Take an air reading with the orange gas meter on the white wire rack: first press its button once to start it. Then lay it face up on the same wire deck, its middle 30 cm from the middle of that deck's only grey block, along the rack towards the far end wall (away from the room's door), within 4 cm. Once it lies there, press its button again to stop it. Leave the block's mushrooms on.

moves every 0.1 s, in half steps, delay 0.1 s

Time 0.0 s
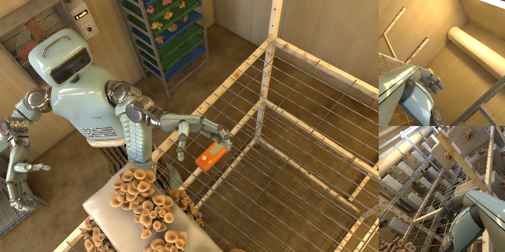C557 R356700325594516469466523409108t516523626i525655627m507655627r489656622l472656603e265726370 L491674336519514403402501481108t516477626i525345627m507345627r489344622l472344603e426739353

hold
R500496502 L500496502e493494498
R500486502e495480503 L500486502e478480495
R500474500e491464506 L498474500e469464493
R498462500e493454506 L499462502e469452493
R499454502e495446505 L499452502e471442493
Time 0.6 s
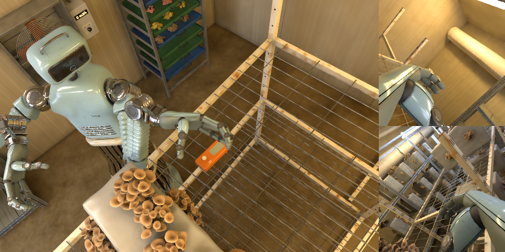C557 R356696325594515469466523409108t516523626i525655627m507655627r489656622l472656603e264722371 L491670336519514403402500481108t516477626i525345627m507345627r489344622l472344603e422735352

R500446502e497442503 L500448500e474436494
R500450500e497446503 L500450500e478442495
R500458500e497456503 L500460500e483452498
R500462500e497460503 L500462500e485456499
R500458500e497456503 L500458500e485450497
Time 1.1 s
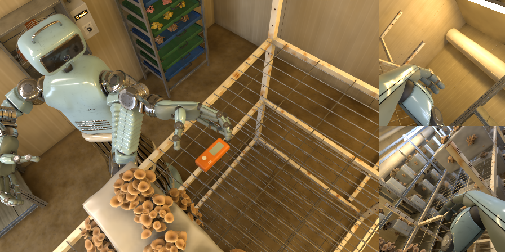C557 R356683325594515469467523409108t516523626i525655627m507655627r489656622l472656603e263708372 L491657336519514403402501481108t516477626i525345627m507345627r489344622l472344603e416719351

R500464502e497460503 L500462502e487456499
R499462502e499460502 L500460502e487456499
R500458500e499456502 L500458500e485454499
R500456500e499452502 L500456500e483448498
R500460500e497456503 L500460502e485454499
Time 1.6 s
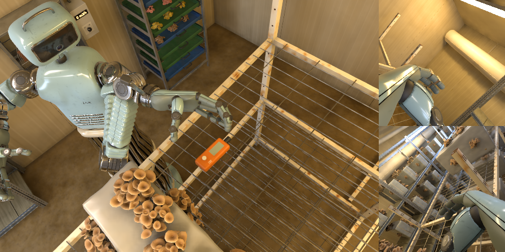C557 R356672325594516469466523409108t516523626i525655627m507655627r489656622l472656603e263696372 L491645336519514403402501481108t516477626i525345627m507345627r489344622l472344603e412706351

R499458502e497456503 L498460500e485452499
R499460502e499458502 L498460500e484452500
R500464500e497462503 L500464502e482456500
R500474500e497468505 L500474502e482466500
Re497482503 L500488500e482478500
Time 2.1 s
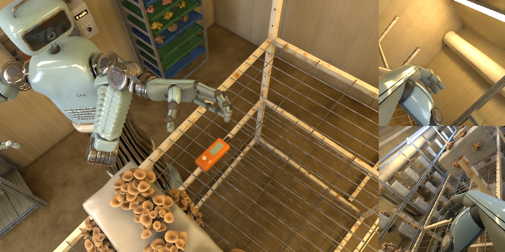C557 R356661325594515470467523409108t516523626i525655627m507655627r489656622l472656603e262684373 L491635336519514403402501481108t516477626i525345627m507345627r489344622l472344603e408693350

hold
hold
hold
hold
L500508508503504497500t500498500i500503500m500502500r500502500l500501501e519516502
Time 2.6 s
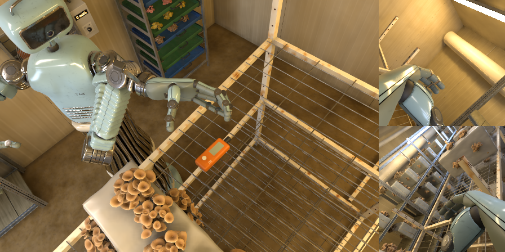C557 R356661325594516469466523409108t516523626i525655627m507655627r489656622l472656603e262682373 L491635336519514403402501481108t516477626i525345627m507345627r489344622l472344603e406690351

L502520516509510494500t500492502i500512500m500511500r500511500l500508503e540532503
L503534522514514488500t500491502m500511500r500511500e545534508
R502498501 L505544528518518487500t500491500i500505500m500505500r500505500l500505501
L503552530519520485500t500495500i500503500m500503500r500502500
L502556533521522485500t500495501i500506501m500504500
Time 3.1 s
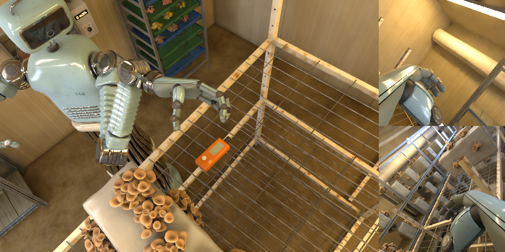C557 R356661325594516470467523409108t516523626i525655627m507655627r489656622l472656603e262682373 L491643341509523403401511493095t516467628i525356627m506355627r489354622l472352606e414697352

L501552529519520485500t500501500i500501500m500501500
L502546524516516488500t500499499e543530516
L505540521514512490500t500500498e598580554
L510526522508508492500i500498500e664622616
L506522517507508494500i500499500e688618672
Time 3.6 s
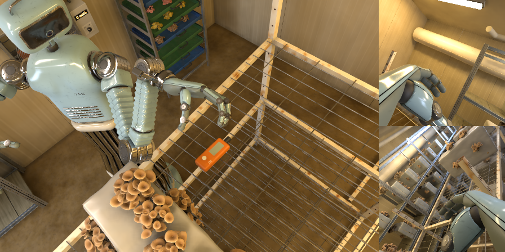C557 R355661325594515469466523409108t516523626i525655627m507655627r489656622l472656603e262682373 L491657348499537407403523510093t516466627i525357627m506356627r489355622l472352607e430710359

L505522513507508496500e672580699
L498522509505508497500e639536705
L493518506505508497500e608502698
L493518504505508497500e582474686
L498518507503506497500e560460669
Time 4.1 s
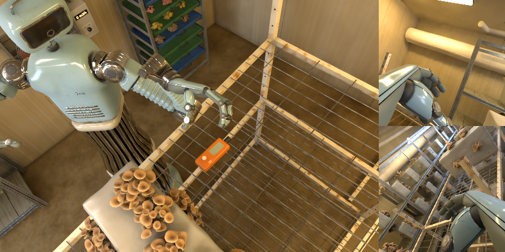C557 R356661325594515470467523409108t516523626i525655627m507655627r489656622l472656603e262682373 L492663351496544410405527518093t516465627i525356628m506356627r489355622l472353607e471727409

R502500501 L501518506503506497500e541448651
L502518508503508497500e528432650
L500522510505508497500e517410654
L498524511507508496500e505394645
R496498501 L498526511507508494500e491392624
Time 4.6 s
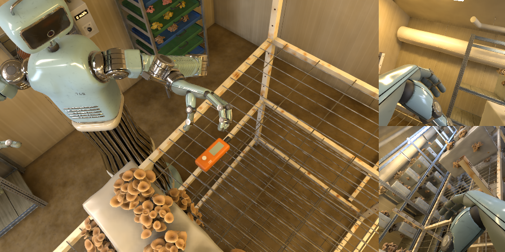C557 R356661325594515470467523409108t516523626i525655627m507655627r489656622l472656603e262682373 L491669353491548413408529525093t516465627i525356628m506356627r489356622l472353607e482710452

L498528511507508494500e483400597
L500528510509508494500e479414573
L501542514512510491500e471424573
L502568524518516487500e459472570
L500586533521522485500e452530563
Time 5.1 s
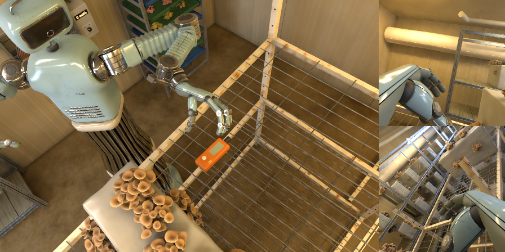C557 R356660325594515469466523409108t516523626i525655627m507655627r489656622l472656603e262682373 L491679356487557419413533537093t516465627i525356628m506356627r489355622l472352607e477685478

R500500502 L502594534521522485500e451558553
L501596531521522485500e453554544
L500596527521522485500e458538537
L498596527520522483500e462524530
L498596527521520485500e471514524
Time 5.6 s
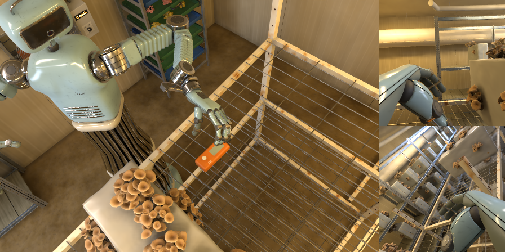C557 R356661325594516470467523409108t516523626i525655627m507655627r489656622l472656603e262682373 L491706365482574435429535561093t516465627i525356628m506356627r489355622l472352607e465696492

L498596527521520485500e480502517
L500596527521520485500e487494514
L500592525519516487500e493496506
L499580521516514488500e497500503
L499562515514512490500e500502500
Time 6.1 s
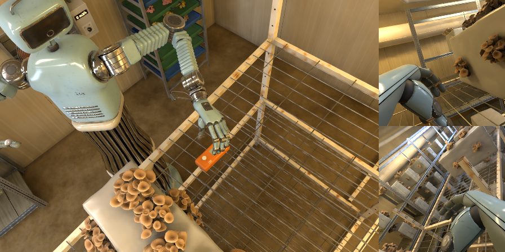C557 R356661325594516469466523409108t516523626i525655627m507655627r489656622l472656603e262682373 L490732373483586452446532578093t516465627i525356628m506356627r489356622l472353607e459697496

L500544510511508493500e503500497
L499528506507506496500e504498499
Le502498500
hold
hold
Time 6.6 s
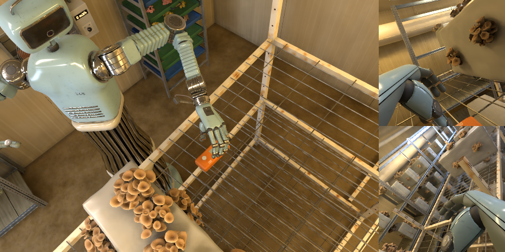C557 R356660325594516469466523409108t516523626i525655627m507655627r489656622l472656603e262682373 L491741375484590459452529583093t516465627i525356628m506356627r489355622l472352607e459698496

hold
L501498479
L502500458
L504512441
L503524437
L502534456
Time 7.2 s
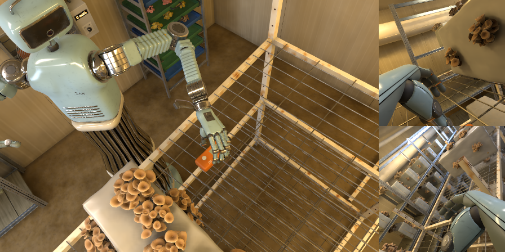C557 R356661325594516469466523409108t516523626i525655627m507655627r489656622l472656603e262682373 L491742367484590459452529583093t516465627i525356628m506356627r489355622l472353607e462706490

L501542479500500498500
L499536494
L498524500
L500514502500500500500
hold
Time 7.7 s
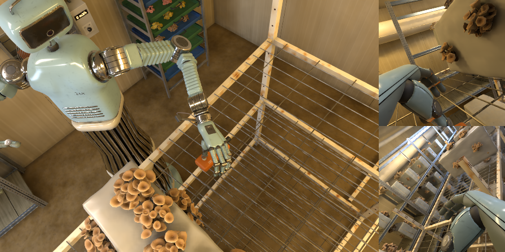C557 R356661325594516469466523409108t516523626i525655627m507655627r489656622l472656603e262682373 L491751361484590459452529583092t516465627i525356628m506356627r489356622l472353607e463716483

hold
L500488508500498500500t499501500
L500472518500496502500
L499470539504488507500t499502499
L498476558507480511500t500501500
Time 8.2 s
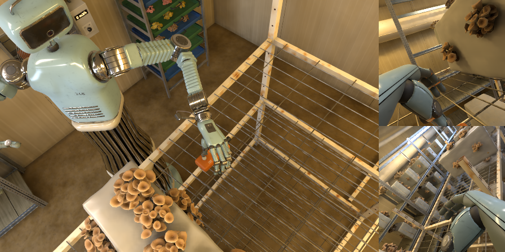C557 R356661325594516469466523409108t516523626i525655627m507655627r489656622l472656603e262682373 L492748363484590460451528582093t516465627i525356628m506356627r489356622l472353607e462714485

L497492565509476512500
L498508558509478512500
L500520541507484511500
L502522524504488507500
L500514510503494503500t500499500
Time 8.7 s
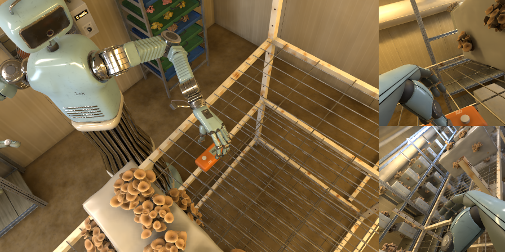C557 R356661325594515469467523409108t516523626i525655627m507655627r489656622l472656603e262682373 L491748377482591463434516573094t516466627i525356628m506356627r489355622l472352607e451716494

R500500500 L499504502
hold
L500500500
L500504500t500497500i500505500m500505500r500505500l500505500
L500518500
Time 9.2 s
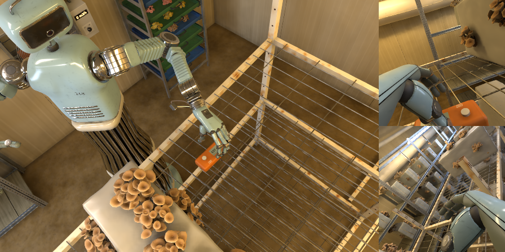C557 R356661325594515469466523409108t516523626i525655627m507655627r489656622l472656603e262682373 L491750379481591463431514571093t516465627i525356628m506356627r489355622l472352607e449717494

L500534498500500502500i500505500m500505500r500505500l500504499
L500540498t500495501i500505500m500505500r500505500l500504499
L500538500i500505500m500505500r500505500l500504500
L498530500t500495500i500505500m500505500r500505500l500505500
L498520500t500496500i500505500m500500501r500499500l500505500
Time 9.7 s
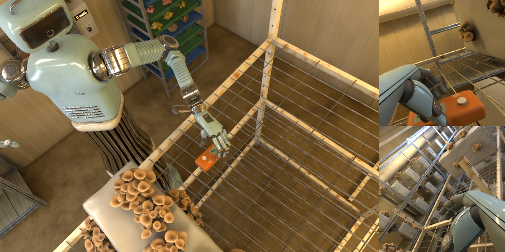C557 R356661325594516469466523409108t516523626i525655627m507655627r489656622l472656603e262682373 L491758378480591463431514571079t516460628i525365627m506364627r489364622l472361606e447721493

L498510500t500496500i499500500m500499500r500498500l500505500
Lt500495500i500499500m500498500l500505500
Li500504501m500502500r500501500l500503500
Lt500489501i500511501m500506500r500502500l500501500
Lt500481500i499517500m500509499r500504500l500502501
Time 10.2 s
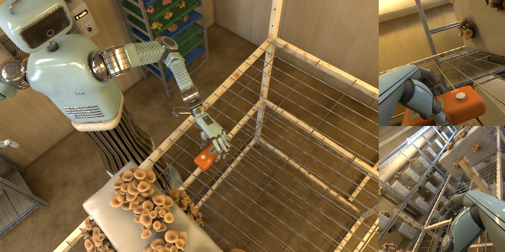C557 R356661325594515469466523409108t516523626i525655627m507655627r489656622l472656603e262682373 L491760378480591464431514571072t516454628i525366627m506365627r489364622l472368606e446722492

Lt500479500i499517500m500508500r500504500
L500498500t501478499i499520499m500510499r500504500
L500492500r500505500
L502482500i499521499
L503466497
